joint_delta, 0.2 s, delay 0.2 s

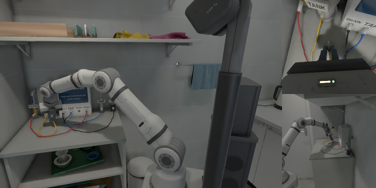R joints 10 41 67 -17 51 41, 776 -173 48, 31 -28 -91, -67 -74 0, 14. Torso joints 266. Base. Camera 45 600 488, 22 -93 -29, -97 -23 1

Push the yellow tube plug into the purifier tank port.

R538432586460513614486 B500500500
